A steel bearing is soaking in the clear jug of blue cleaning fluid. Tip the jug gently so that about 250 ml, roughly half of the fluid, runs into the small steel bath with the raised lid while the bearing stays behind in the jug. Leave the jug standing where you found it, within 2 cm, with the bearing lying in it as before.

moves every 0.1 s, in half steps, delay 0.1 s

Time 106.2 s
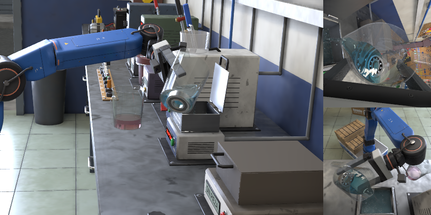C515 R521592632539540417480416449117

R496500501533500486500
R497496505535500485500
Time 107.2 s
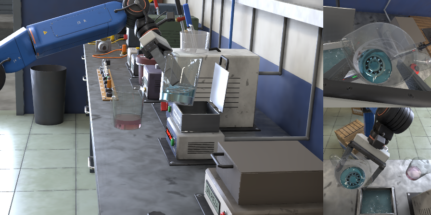C515 R518589635554571454463471412117

R423530508533514484500
R417562508524514489500
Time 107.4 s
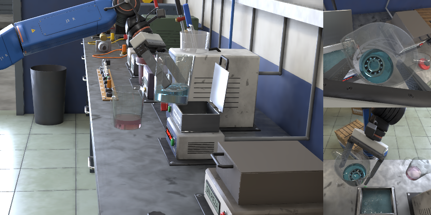C515 R513589636557573463458488410117

R423586508511512495500
R433596507504512501500
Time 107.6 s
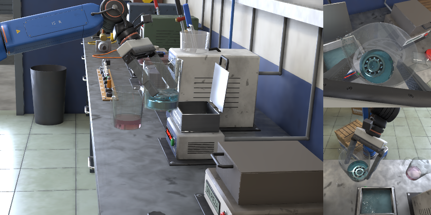C515 R503598637559573467452499412117

R443602506501510502500
R451600504501508502500
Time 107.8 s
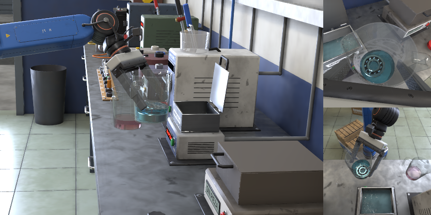C515 R498607638558573465449500414117

R464592504
R473578502501502502500
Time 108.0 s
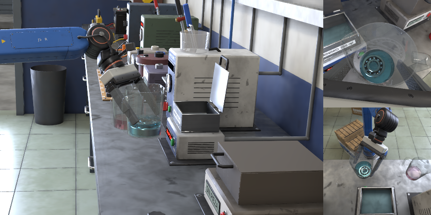C515 R492621638557574463446500416117

R482560501
R488542501
